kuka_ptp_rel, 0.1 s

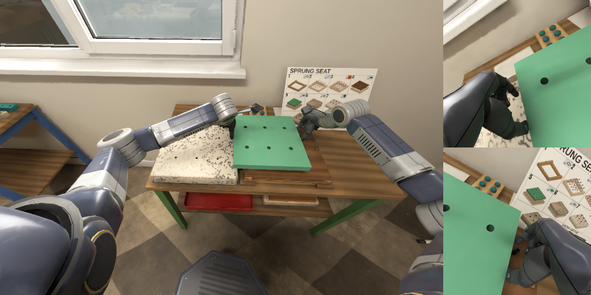R joints 42 74 -78 70 62 -58 28, 657 -221 118, -1 15 -99, 100 4 0, 32, tips 15 14 124, 15 79 126, 6 43 74, -10 40 66, -21 39 59. L joints 22 70 -77 81 36 -80 73, 613 73 118, 3 -13 -99, -96 -27 1, 32, tips 15 -14 125, 15 -79 125, 6 -44 75, -10 -40 66, -21 -39 60. Torso joints 514. Base. Head 11 50. Camera 110 14 611, 63 13 -77, 19 -98 0

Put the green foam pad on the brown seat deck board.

R: PTP_REL {A1 0.83, A2 -0.26, A3 0.90, A4 -2.21, A5 1.50, A6 0.36, A7 -3.78}
R: GRIP(33.1)
L: PTP_REL {A1 -3.56, A2 0.28, A3 0.48, A4 -2.97, A5 -0.50, A6 0.14, A7 0.86}
L: GRIP(32.7)
